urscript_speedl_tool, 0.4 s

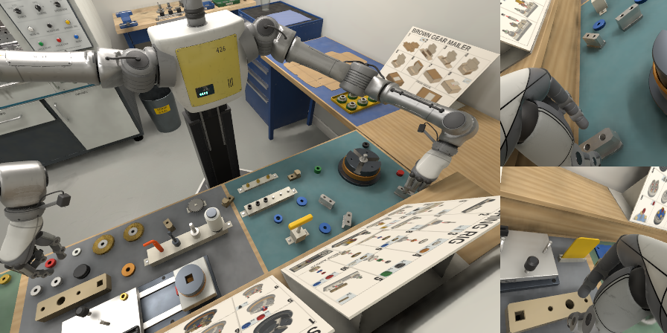R -531 563 196, 1 100 0, -28 0 -96, 10, tips 16 33 135, 17 71 136, 7 47 81, -11 43 71. L 516 678 472, 1 100 -1, 71 0 70, 18, tips 15 -27 134, 17 -75 136, 7 -47 80, -11 -43 71. Camera 732, -5 75 66, 100 6 0

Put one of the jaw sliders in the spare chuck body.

speedl(in_tool([0.001, 0.000, 0.000, 0.00, 0.00, 0.00]), a=5) # right
rq_move(229) # right
set_thumb([0.000, 0.000, 0.000]) # right
set_index([0.000, 0.000, 0.000]) # right
set_middle([0.000, 0.000, 0.000]) # right
set_ring([0.000, 0.000, 0.000]) # right
speedl(in_tool([-0.003, 0.000, 0.049, 0.00, 0.00, 0.00]), a=5) # left
rq_move(211) # left
set_thumb([0.000, 0.000, 0.000]) # left
set_index([0.000, 0.000, 0.000]) # left
set_middle([0.000, 0.000, 0.000]) # left
set_ring([0.000, 0.000, 0.000]) # left
